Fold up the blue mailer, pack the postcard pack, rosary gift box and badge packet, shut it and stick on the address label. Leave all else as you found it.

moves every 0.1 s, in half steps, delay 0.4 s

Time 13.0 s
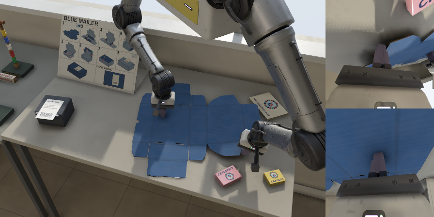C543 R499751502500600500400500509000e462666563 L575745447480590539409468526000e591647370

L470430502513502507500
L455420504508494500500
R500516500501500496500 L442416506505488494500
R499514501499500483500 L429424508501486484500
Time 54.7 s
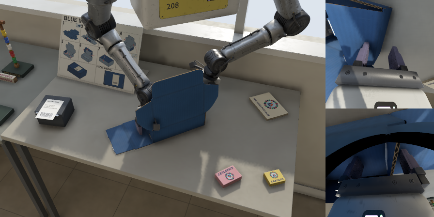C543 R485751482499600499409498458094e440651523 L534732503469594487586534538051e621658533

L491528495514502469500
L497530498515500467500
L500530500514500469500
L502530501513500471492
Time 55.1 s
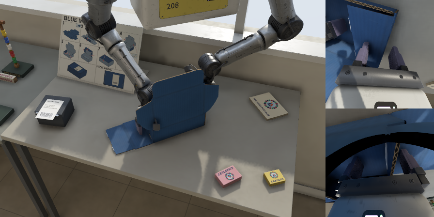C543 R485751482498600499409498458094e441651523 L531736502477597490589525539052e614663530

L503528502511500474500
L507524504509500482480
L513518506506500490500
L516512505502500497468
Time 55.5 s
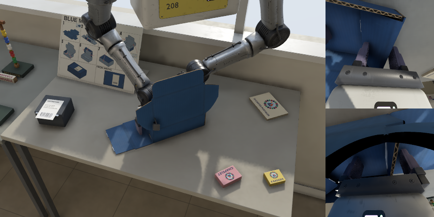C543 R485751482498600499409498458094e441651523 L530742502500600501592499540052e602668528

L516506505499500502500e518496497
L516504508496500507463
L521502508494500510500
L524502510494500510500
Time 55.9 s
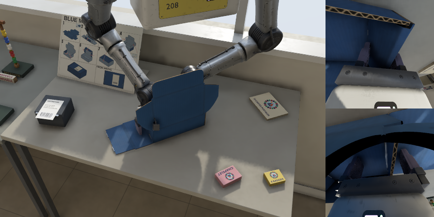C543 R485751482498600499409498458094e441651523 L532746502509599505591490540037e599670527

L516504508498500503500
hold
hold
hold
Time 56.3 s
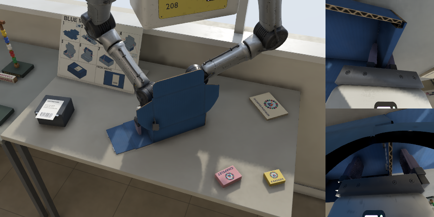C543 R485751482498600499409498458094e441651523 L534746503499600500592500540009e605667528

L507504504500500500500
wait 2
L507510504500500500506
L507516504
L507524504
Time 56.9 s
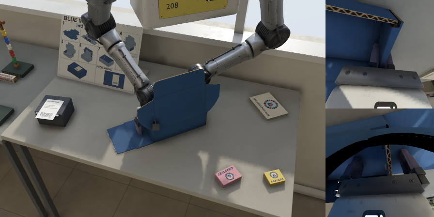C543 R485751482498600499409498458094e441651523 L534746503500600500592500540009e606667528

L507530504501500498535
L505524503
hold
hold
L506514501501500498500
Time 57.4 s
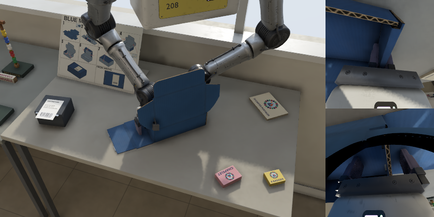C543 R485751482498600499409498458094e440651523 L535749504500600501592500540014e605668527

L510514504504500490500
L513514506508500484500
L515516507510500480500
L515516507508500479500
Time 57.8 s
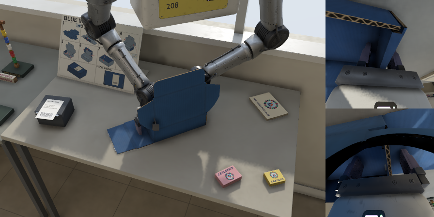C543 R485751482499600499409498458094e440651523 L535749503500600501592500540044e604668527

L511518505506500487500
L507522504503500495500
hold
hold
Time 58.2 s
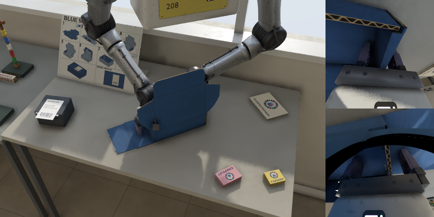C543 R485751482499600499409498458094e440651523 L536749504512599506591487540044e600669527

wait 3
L502512504500500500540e504502493
R502508501 L500502504498500503540
R501476503 L495498501500500504540
R499438502502504497500 L488496500502500501540
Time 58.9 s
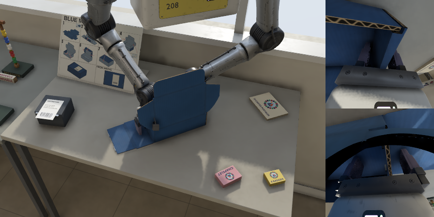C543 R485751482499600499409499458094e440651523 L537749504515599507590484540044e600669527

R493410500 L482496496500500500540
R481406493500500500460 L477498491500500500538
R451438477500500500460 L478500489
R421478461500500500460 L478500489
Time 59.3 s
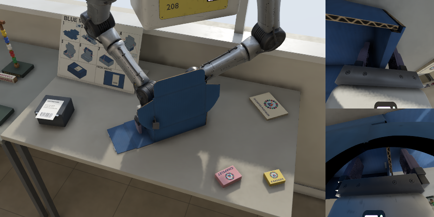C543 R485745482500600500409500459094e438648526 L536748504513599506591486540057e600670526

R407504453500500500460 L477504488
R406518454500500500460 L482510491
R410532459500500500460 L490512496
R414542461500500500460 L495512497
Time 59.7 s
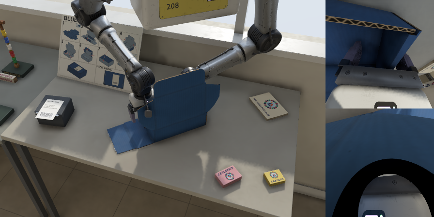C543 R475731477500600500409500459081e428640527 L531748502513599506591486540093e596671525

R420546463500500500460 L498512499
R427546467500500500460 L498512499
R448546478500500500464 L498512499
R471544487
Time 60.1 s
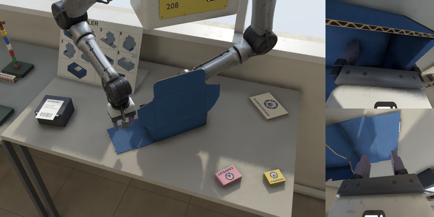C543 R455737468500600500409500459045e414640517 L528750501513599506591486540093e593672524

R487528494
hold
R498500499
hold
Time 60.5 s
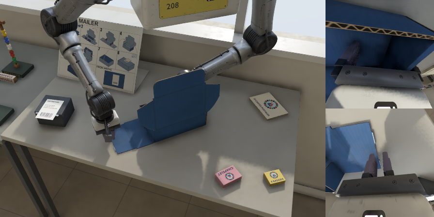C543 R443747463501600500409501459009e409643509 L528750501512599506591487540092e593672524

R498500499
hold
hold
hold
hold
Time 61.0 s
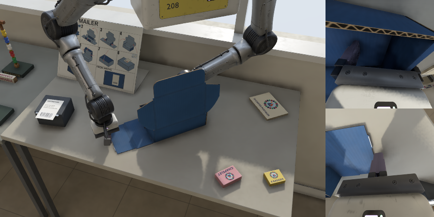C543 R443749463500600500409500459000e409644509 L528750501512599506591487540092e593672524

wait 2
R496512500499502502500
R496522502
R499518502
R500508500
R502504501
R503500502
R507500504
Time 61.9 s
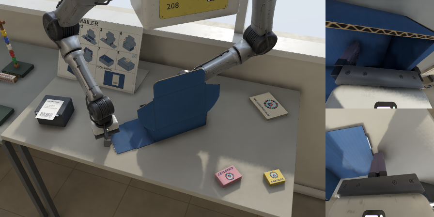C543 R443752463500600500408500460000e411646509 L528750501512599506591487540092e593672524

R507500504
R503496502
R503490502501502498500
R505484503505502489500
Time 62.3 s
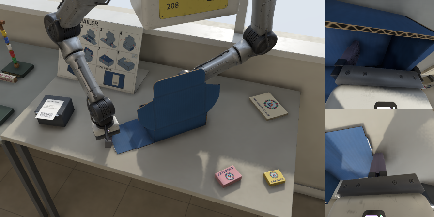C543 R444752464500600500408500460000e412646509 L528750501512599506591487540092e593672524

R507480504509500477500
R510474506513500471500
R512466507515500467500
R518458509516500465500
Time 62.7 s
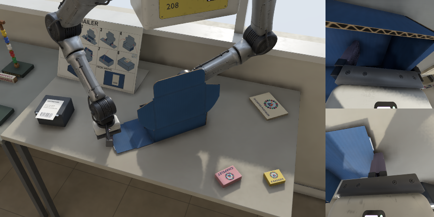C543 R444751464500600500408500460000e410645509 L528750501512599506591487540092e593672524

R523456512516502465500
R533474515514502469500
R540496520512500472500
R551530524508500484500
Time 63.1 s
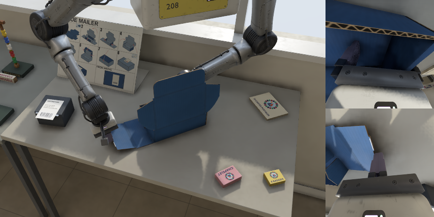C543 R446744464522597509411524461000e397638499 L528750501512599506591487540092e593672524

R553552521
R500500500500500500510 L500500500500500500500
R500506500500500500505 L500500500
hold
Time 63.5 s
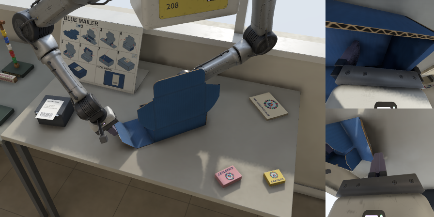C543 R453741468541589518418545464000e394639493 L528750501512599506591487540092e593672524

hold
hold
hold
hold
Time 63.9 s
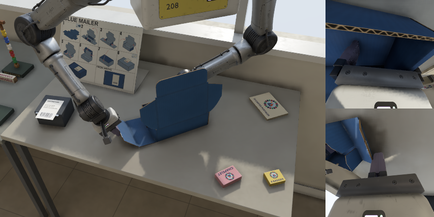C543 R454742468542589518419546464000e394639493 L528750501511599505591487540094e593672525

R505494503508500486500 L500504500
R510488504515500472500 L500508500
R509488501515500467500 L498510499
R512494503512500470500 L500510500
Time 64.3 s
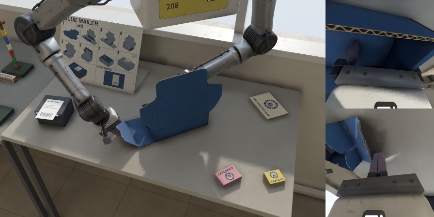C543 R454742468542589518419546464000e394639493 L528750501512599506591487540094e593672525

R517512506506500483500 L500510500
R525530508500500500500
R530538512495500516500
R524536510491500523500
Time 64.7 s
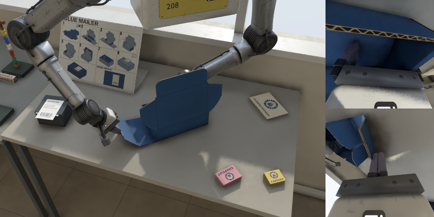C543 R456740469558577526430564469000e390639484 L528750501511599505591488540094e594672525

R514520504492500516500
hold
R504502500
hold
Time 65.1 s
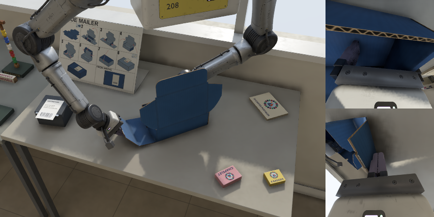C543 R461746471556579525428561468000e396644486 L528750501511599505591488540094e593672525

hold
hold
R510490504494500513500 L500512500
R513478506491502523500
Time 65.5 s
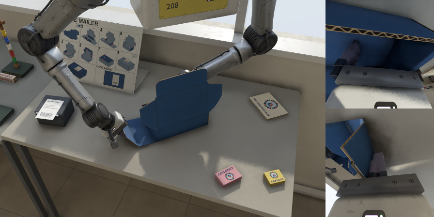C543 R461748471552582523425557467000e396645487 L528750501511599505591488540094e594672525

R517470506493502519500
R524466510496502510540
R532464513499500506540
R539464517499500506540
R545468518498502508540
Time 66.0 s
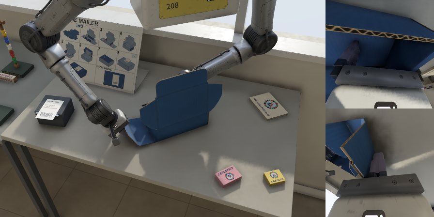C543 R463745471544588519419548465000e398643494 L528750501511599505591488540093e594672525

R547472519496502510538
R547478519496500510500
R545484518496500507500
R542490516496502507500
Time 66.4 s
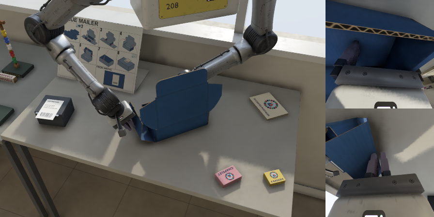C543 R469737474538591517417542463018e402641503 L528750501511599505591488540093e594672525

R539494517499502506500
R536498517
R533504515
R523512509
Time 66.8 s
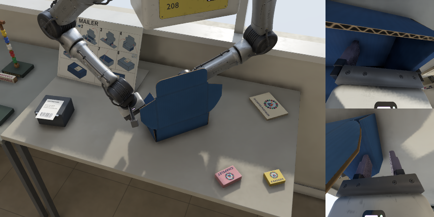C543 R479732478533593515415536462051e410643512 L528750501511599505591488540093e593672525

R515518507499500502500
R510524506494500513500
R510526506490500524500
R507526504486500531500
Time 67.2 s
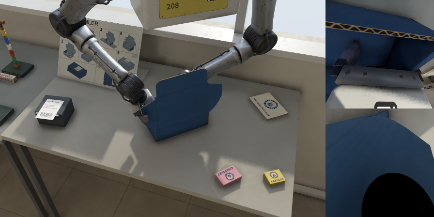C543 R486732482531594514414534463051e417645515 L528750501511599505591488540093e593672525

R500528500486500534500
R500532500487500532500
R500532500487500529492
R497530498488500523500
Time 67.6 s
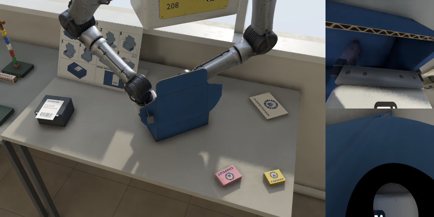C543 R489737483520598509410521461052e428647521 L528750501511599505591488540093e593672525

R493526496491500518490
R492522498
R494518499499500502490
R490514496502500497490
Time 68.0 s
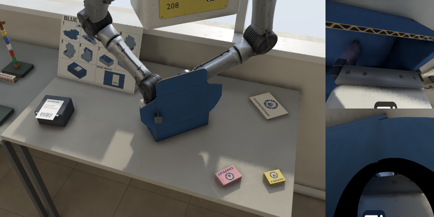C543 R489743483496600499408496460054e441649526 L528750501511599505591488540093e593672525

R492510498504500493490
R488506497506500490490
R488504497506500487490
R486502496504500493490
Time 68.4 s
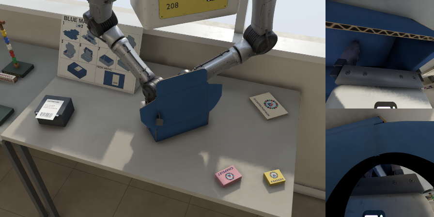C543 R486746481491599496409490460038e441650525 L528750501511599505591488540093e594672525

R489502495500500500490
R490502496498500503490
R492502498498500503490
R492502498498500503490
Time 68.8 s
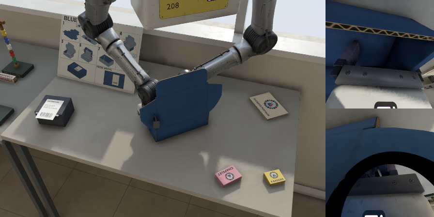C543 R485747481500600500408501460025e436650522 L528750501511599505591488540094e593672525

hold
hold
hold
R492502498501500498500
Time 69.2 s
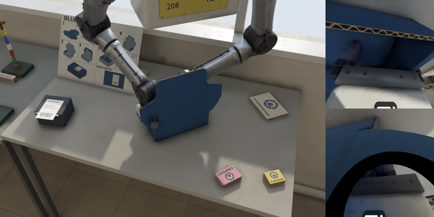C543 R485747481501600501408502460023e435650522 L528750501511599505591488540094e593672525

R491500499503502495500
R491500499502502492490
R493500500504500490490
R496500500503500495491
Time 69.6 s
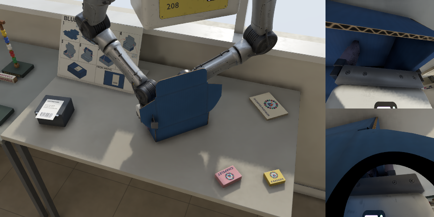C543 R485747481502600501408502460022e434650521 L528750501511599505591488540094e593672525

R496500500501500498491
R496502500499500506491
R496502500495500511500
R496502500494500513500
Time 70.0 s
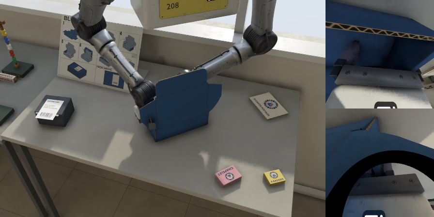C543 R485746481509600504409510460018e431650520 L528750501511599505591488540094e593672525

R494504499494500513500
R494504499496500510500
hold
hold
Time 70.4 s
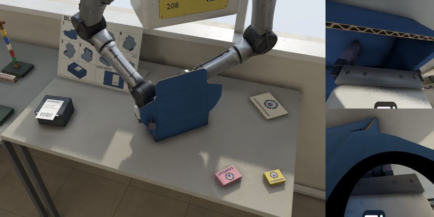C543 R484746481505600502408505460016e433650521 L528750501511599505591488540094e593672525

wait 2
R496502500502500497500
R496500500506500490500
R496500500504500493493
R497500501501500498493
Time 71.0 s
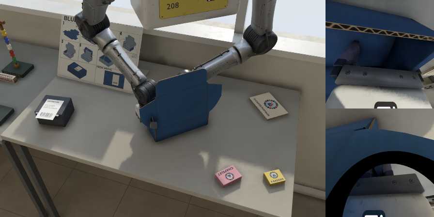C543 R484746481502600501408502460016e435650522 L528750501511599505591488540094e593672525

R499500502500500500494
R499500502500500500494
R497500501501500503500
R497500501499500506500
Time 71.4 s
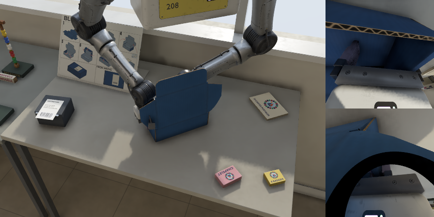C543 R484746481507600503409507460013e432650520 L528750501511599505591488540094e593672525

R497500501498500508500
R497502501499500506500
R497502501498500503500
hold
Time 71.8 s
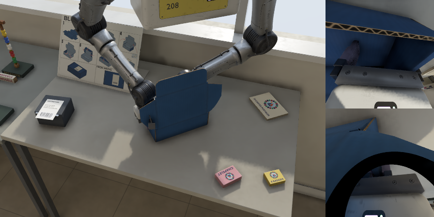C543 R484746481505600503408506460012e433650521 L528750501511599505591488540094e593672525

hold
hold
hold
R497502501500500504500
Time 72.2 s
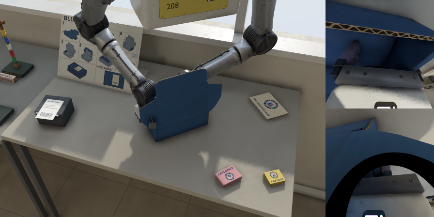C543 R484746481502600501408503460012e434650522 L528750501511599505591488540094e593672525

R497502501499500506500
hold
hold
hold
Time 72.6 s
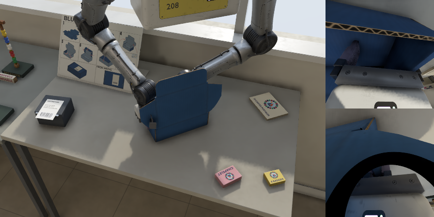C543 R484746481501600501408502460011e434650522 L528750501511599505591488540094e593672525

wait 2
R499510502499500502506
R499518502
R499526502
R502530501500500500535
R502522501
R498516499
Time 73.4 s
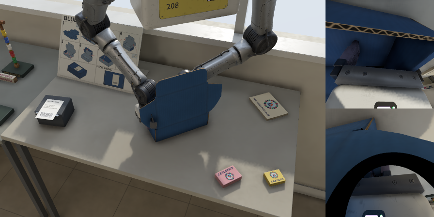C543 R484746481500600500408500460010e435650522 L528750501511599505591488540094e593672525

R498516499
R497514498500500504500
R493514496496500510500
R491514495492500516500
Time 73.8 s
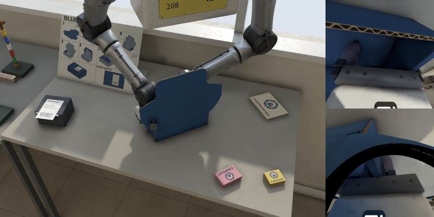C543 R484749481500600500408500460032e436651522 L528750501511599505591488540094e593672525

R488516493492500521500
R490516494492500521500
R491520495
R497522498499500506500
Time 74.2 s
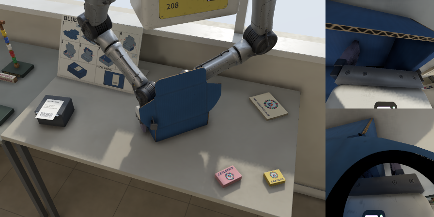C543 R483749481495600498408495460044e439650523 L528750501511599505591488540094e593672525

hold
hold
hold
hold
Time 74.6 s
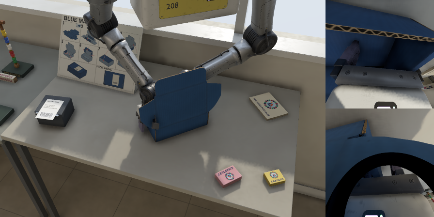C543 R481749480485599494410484461044e443650524 L528750501511599505591488540094e593672525

hold
R501504498502500497500 L504498500
R504484500505500491500 L506480501
R508450502508500484500 L511444502
R511418505509502477500 L512410500500500500500e533484515
R509402505508500484500 L507396500495500511500e548478518
R504402500 L505402496491500523500e554474519
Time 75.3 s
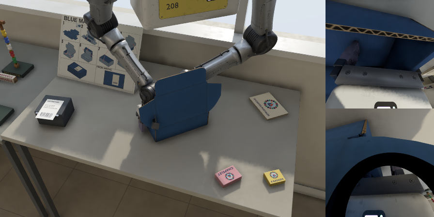C543 R482748480487599495409486461044e441650525 L528749501511599505591488540094e594672525

R504438500 L503440499492500516500
R502480501 L500480500
hold
hold
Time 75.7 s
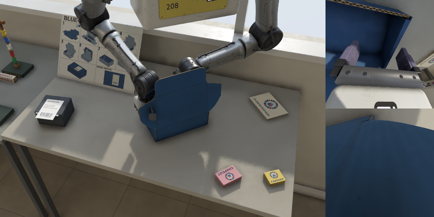C543 R483730481499600500408499460044e433641529 L530730501505600503591494540094e604667530

L502502501
hold
hold
hold
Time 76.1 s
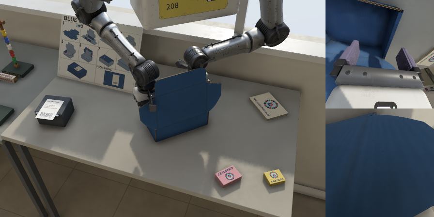C543 R483725481499600500408499460044e432640530 L530724501500600500592499540094e605666530

hold
R503502499 L499502502
hold
L500502500
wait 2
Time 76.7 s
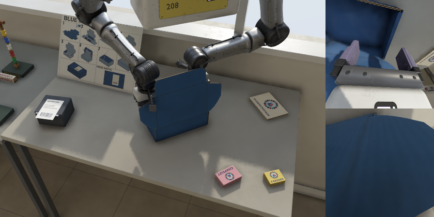C543 R484725481499600500408499460044e433640530 L530725501501600500592499540094e605666530

R460494492500492500460 L490494524500486500500
R421488484500484500460 L480490549500472500500
R403488478500480500460 L469490558499466502500
R411490469501480498461 L468492553500464500486e472484546
R422494455501480498500 L466494547500466500500
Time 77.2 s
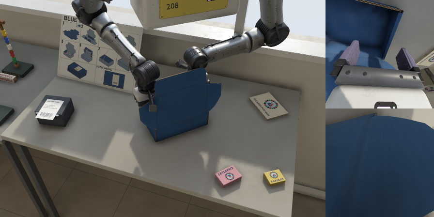C543 R481725480499600500409499458044e429639529 L530724502501600500590499544094e604666532

R425496442498480499500 L458498542500466500500
R438496432498478499500 L452502541500466500500
R456496422500478500500 L451502538500466500500
R480496410500480500500 L453502535500466500500e452490529
